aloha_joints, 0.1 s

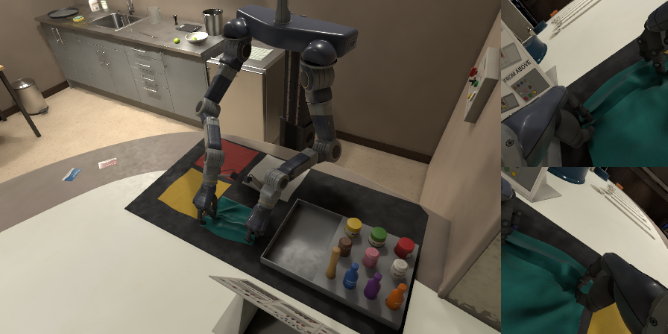R joints -7 47 -62 52 17 -49 49, 577 106 14, 0 11 -99, 97 26 3, 21, tips 16 27 123, 22 43 123, 7 83 125, -10 43 56, -22 42 51. L joints 66 22 -67 86 16 -56 16, 526 283 14, 4 -10 -99, -98 -20 -2, 20, tips 16 -22 123, 22 -43 123, 6 -71 124, -10 -43 56, -22 -42 51. Torso joints 791. Base. Camera 1011 797 989, -51 -53 -67, -69 72 -4
[1.146, 0.375, -1.177, 1.504, 0.274, -0.983, 0.286, 0.21, 0.016, -0.022, 0.123, 0.022, -0.043, 0.123, 0.006, -0.071, 0.124, -0.010, -0.043, 0.056, -0.022, -0.042, 0.051, -0.116, 0.822, -1.085, 0.909, 0.297, -0.848, 0.855, 0.22, 0.016, 0.027, 0.123, 0.022, 0.043, 0.123, 0.007, 0.083, 0.125, -0.010, 0.043, 0.056, -0.022, 0.042, 0.051, 0.791, 0.000, 0.000, 0.000]

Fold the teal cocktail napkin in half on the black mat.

[1.141, 0.376, -1.176, 1.489, 0.275, -0.971, 0.286, 0.04, 0.016, -0.026, 0.123, 0.022, -0.044, 0.123, 0.006, -0.068, 0.124, -0.010, -0.042, 0.056, -0.021, -0.042, 0.051, -0.122, 0.821, -1.084, 0.893, 0.310, -0.849, 0.849, 0.18, 0.016, 0.028, 0.123, 0.022, 0.043, 0.124, 0.006, 0.078, 0.125, -0.010, 0.043, 0.056, -0.021, 0.041, 0.052, 0.791, 0.000, 0.000, 0.000]
